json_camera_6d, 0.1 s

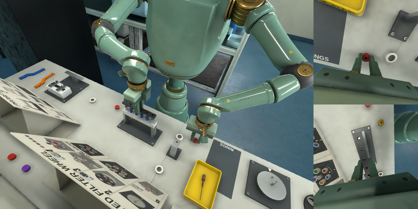R -73 17 656, -5 68 73, 49 -62 61, 17. L 176 156 725, -6 68 73, -91 -34 24, 21. Base. Camera 642, 5 -68 -73
{"right": {"position": [-0.073, 0.017, 0.656], "rotation": [-0.870, -0.387, 0.307, 0.492, -0.620, 0.611], "gripper": 0.017}, "left": {"position": [0.176, 0.156, 0.725], "rotation": [-0.410, 0.647, -0.643, -0.910, -0.337, 0.241], "gripper": 0.021}, "base": [0.000, 0.000, 0.000]}

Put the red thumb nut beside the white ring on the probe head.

{"right": {"position": [-0.075, 0.017, 0.655], "rotation": [-0.869, -0.387, 0.307, 0.492, -0.620, 0.611], "gripper": 0.000}, "left": {"position": [0.176, 0.156, 0.725], "rotation": [-0.410, 0.647, -0.643, -0.910, -0.336, 0.242], "gripper": 0.000}, "base": [0.000, 0.000, 0.000]}
